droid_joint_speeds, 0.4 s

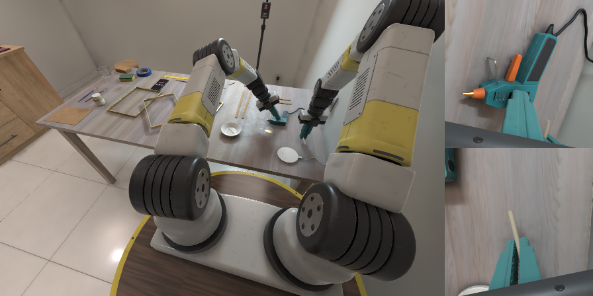R joints 4 52 -5 91 -9 37 -11, 653 -219 35, 0 0 -100, 19 -98 0, 6. L joints 4 72 19 61 16 45 -6, 761 -86 44, 5 -63 -78, 6 -78 63, 0. Camera -60 19 650, 64 17 -75, 25 -97 0

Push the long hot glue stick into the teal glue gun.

[0.10, 0.11, 0.19, -0.29, -0.19, 0.20, -0.55, 1.00, 0.00, 0.00, 0.00, 0.00, 0.00, 0.00, 0.00, 1.00]
